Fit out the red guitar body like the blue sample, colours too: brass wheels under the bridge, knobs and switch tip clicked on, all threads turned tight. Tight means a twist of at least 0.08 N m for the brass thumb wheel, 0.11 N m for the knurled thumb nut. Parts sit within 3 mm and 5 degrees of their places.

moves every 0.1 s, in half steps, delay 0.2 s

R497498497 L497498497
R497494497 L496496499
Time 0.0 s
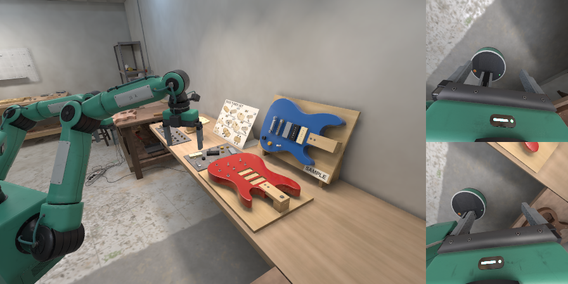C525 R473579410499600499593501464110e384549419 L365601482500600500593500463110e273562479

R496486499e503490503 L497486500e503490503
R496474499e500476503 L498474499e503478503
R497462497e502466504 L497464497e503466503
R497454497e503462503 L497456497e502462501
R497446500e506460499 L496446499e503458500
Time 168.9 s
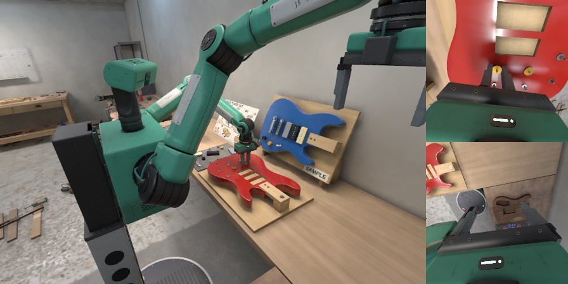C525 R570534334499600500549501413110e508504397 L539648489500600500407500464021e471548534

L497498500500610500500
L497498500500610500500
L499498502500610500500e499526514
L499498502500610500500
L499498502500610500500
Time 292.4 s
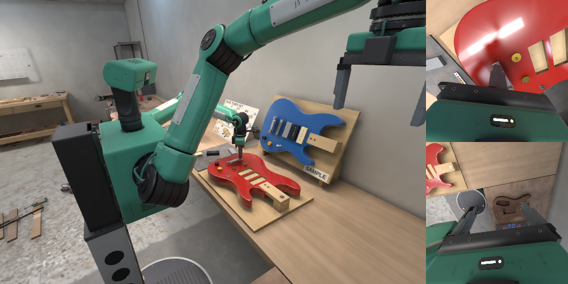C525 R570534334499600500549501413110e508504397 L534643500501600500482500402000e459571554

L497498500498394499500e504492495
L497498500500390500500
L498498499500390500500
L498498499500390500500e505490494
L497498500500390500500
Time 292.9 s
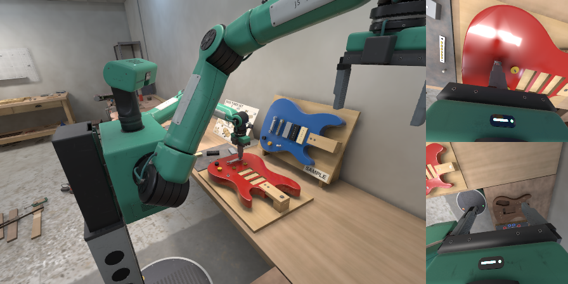C525 R570534334499600500549500413110e508504397 L534642500501600500561500421000e459569554

L497498500500390500500e501486496
L497500500498390499500
L498498499498390499500
L498498499500390500500e504482493
L498498499500390500500
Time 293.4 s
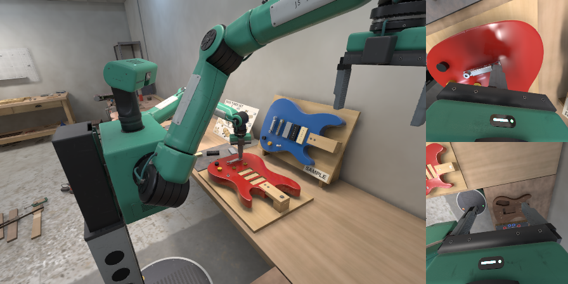C525 R570534334499600500549501413110e508504397 L534642500501600500599499512000e459565553

L498498499500390500500
L497500500500390500500
L499498502500390500500e505484491
L497498500500390500500
L497498497500390500500
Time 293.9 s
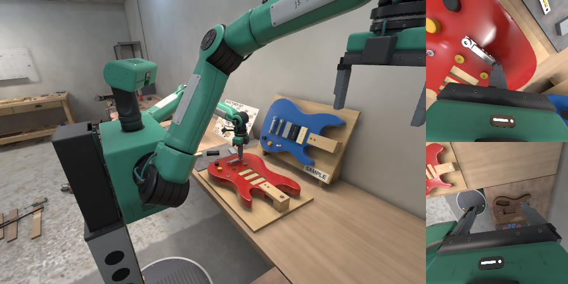C525 R570534334499600500549501413110e508504397 L534642500501600500541500591000e460561551

L498498499500390500500e505480488
L497498500500390500500
L497498500500390500500
L497498500500390500500e506478487
L497498500500390500500
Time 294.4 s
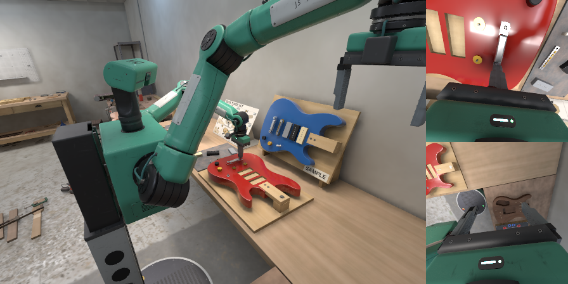C525 R570534334499600500549501413110e508504397 L534642500501600500443501582000e460555548

L498498499500392500500
L498498499500390500500
L497498500500390500500e508472478
L497500500500398500500
L497506500500436500500
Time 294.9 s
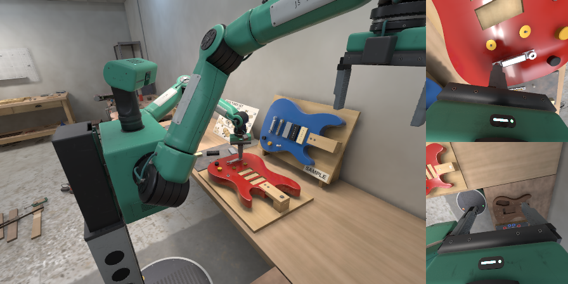C525 R570534334499600500549501413110e508504397 L534642500501600500400501493000e461549545

L497512500500484500500
L497510500500542500500
L498508499500588500500
L498508499500608500500
L498508499500612500500
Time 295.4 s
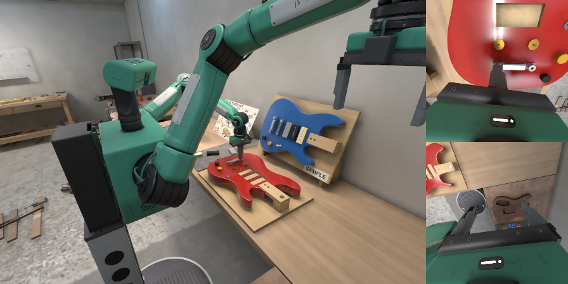C525 R570534334499600500549501413110e508504397 L534643500501600500403501477000e462546543

L498508499500612500500
L497508500500612500500e501528511
L497508500500614500500
L499508502500614500500
L500508500500612500500
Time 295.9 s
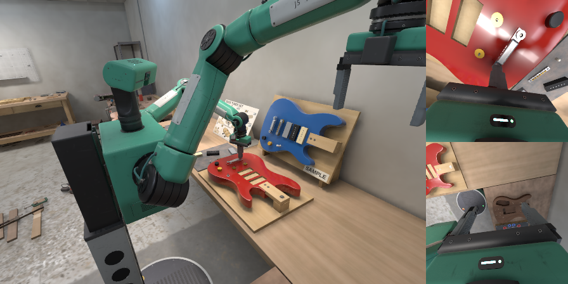C525 R570534334499600500549501413110e508504397 L534643500501600500429500571000e461553547

L500508500500612500500e502528510
L500508500500612500500e501524508
L500508500500612500500e501524508
L500508500500612500500e500528510
L500508500498612499500e501528508
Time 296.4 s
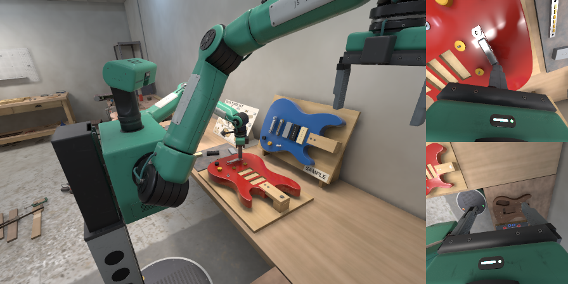C525 R570534334499600500549501413110e508504397 L534643500501600501524499597000e461559550

L500508500498614499500e499524507
L500508500500614500500e501520506
L500508500500612500500e501520506
L500508500500612500500
L500508500500612500500
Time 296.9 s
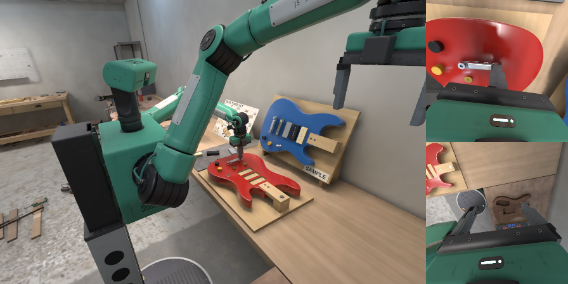C525 R570534334499600500549500413110e508504397 L534643500501600500596499529000e460564552

L500508500500612500500
L500508500500612500500e503518503
L500508500498612499500e499514504
L500508500498612499500e499516504
L500508500501614498500
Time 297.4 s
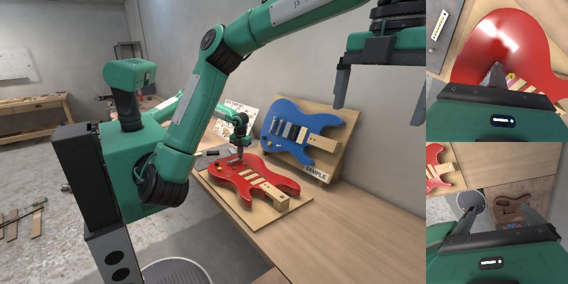C525 R570534334499600500549501413110e508504397 L534643500500600500574500433000e460568553

L500508500501614498500
L500508500500604500500
L500508500500566500500
L500508500500526500500
hold
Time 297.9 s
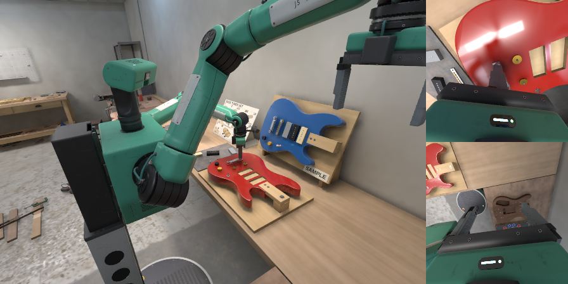C525 R570534334499600500549501413110e508504397 L534643500501600500487500401000e459571554

hold
L500500500
L500492500500494500500
L500492500501456498500e498488499
L496494499501414498500e500484497
L496496499498394499500
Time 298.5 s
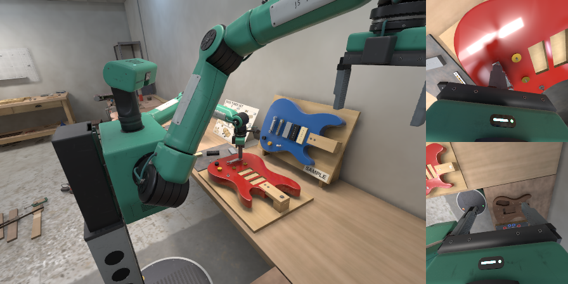C525 R570534334499600500549501413110e508504397 L534643500500600500484500401000e459571554

L498496499498390499500
L497498500500390500500e505490494
L497500500500390500500
L498500499500390500500e501486496
L498498499500390500500
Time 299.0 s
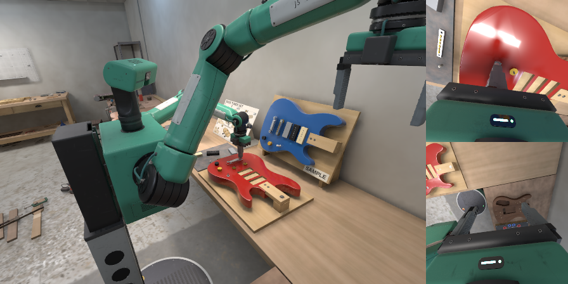C525 R570534334499600500549500413110e508504397 L534642500501600500569500428000e459568553

L498496499498390499500
L497498500498390499500e502486494
L497500500500390500500
L498498499500390500500
L497498500500390500500
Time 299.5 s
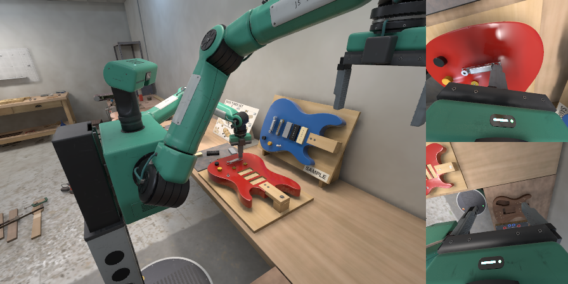C525 R570534334499600500549501413110e508504397 L534642500501600500598499522000e459564552

L497498500500390500500e505482491
L497498500500390500500
L498498499500390500500
L498500499500390500500e505480488
L498498499501390498500
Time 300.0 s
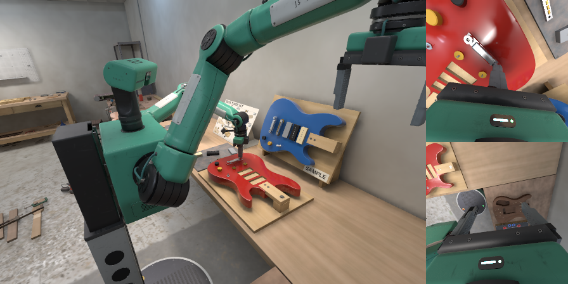C525 R570534334499600500549501413110e508504397 L534642500501600500531500595000e460559550

L497498500500390500500
L497498500500392500500
L497498500500392500500e506480487
L497498500500390500500
L498498499500390500500
